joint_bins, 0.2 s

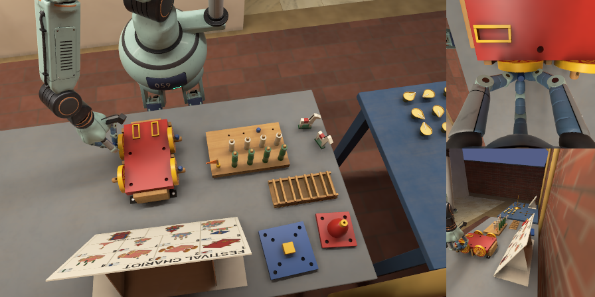R joints 33 23 120 23 38 -21, 332 -180 83, 0 19 -98, 86 -50 -9, 9, tips 0 -14 146, 13 8 146, -7 4 143. Torso joints 261. Base. Camera 854 90 968, -45 7 -89, 16 99 -1

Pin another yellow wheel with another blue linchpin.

129 130 127 131 129 124 0 128 128 128 128 127 128 128 128 128 128 128 128 128
